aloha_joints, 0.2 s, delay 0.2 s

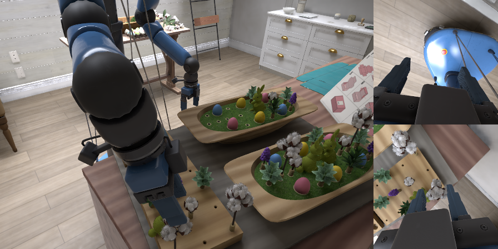R joints 32 48 49 19 -90 -68, 663 -492 1002, 27 21 -94, 61 -80 0, 42. L joints 2 -29 92 0 -62 -2, 198 220 682, 0 0 -100, 0 -100 0, 94. Torso joints 755. Base. Camera 826 -700 1339, -47 68 -57, 81 59 2
[0.039, -0.514, 1.601, 0.000, -1.089, -0.039, 1.00, 0.554, 0.843, 0.863, 0.327, -1.579, -1.182, 0.45, 0.755, 0.000, 0.000, 0.000]

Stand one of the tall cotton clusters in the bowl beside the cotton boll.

[0.039, -0.514, 1.601, 0.000, -1.089, -0.040, 1.00, 0.550, 0.834, 0.811, 0.320, -1.516, -1.199, 0.42, 0.755, 0.000, 0.000, 0.000]
